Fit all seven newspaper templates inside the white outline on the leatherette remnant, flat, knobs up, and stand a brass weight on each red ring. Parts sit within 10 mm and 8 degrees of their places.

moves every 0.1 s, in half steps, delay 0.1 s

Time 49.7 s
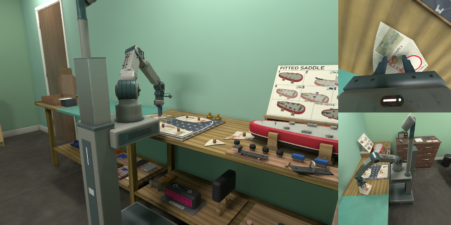C513 R477604689500600501483501401042e441486634

hold
R500500500500500500460
R500500500500500500460
R500500500500500500466
hold
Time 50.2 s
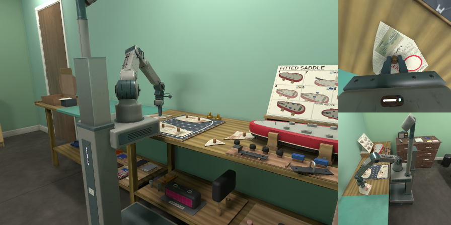C513 R477604689500600501483501401016e441487634

R500496500
R500474500500498500500
R503450495500494500500
R515432479500478500500
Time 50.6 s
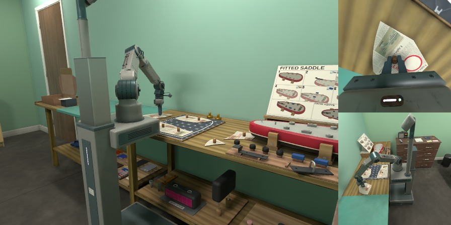C513 R477600689500600501485501401016e441483632

R530430457500460500500
R545446432499448502500
R554470416499446502500
R558488409500446500500e545458456
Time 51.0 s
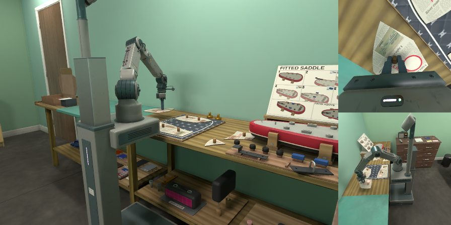C513 R484589679500600501513501401016e445474625

R560496407500446500500
R559498407498446499500
R561498406498446499500
R559500407500446500500
